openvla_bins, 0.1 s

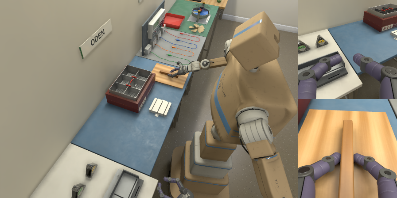R 174 -208 1652, -75 14 64, 38 -70 60, 17, tips 0 -18 146, 0 16 146. L 63 361 864, -63 -31 71, 74 -50 44, 18, tips 0 18 146, 0 -17 146. Base. Camera 1150, 1 -65 -76

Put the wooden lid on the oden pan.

128 128 128 128 128 128 0 128 136 122 128 118 119 128 128 128 128 128 128 35 128 128 128 128 128 128 128 128 128
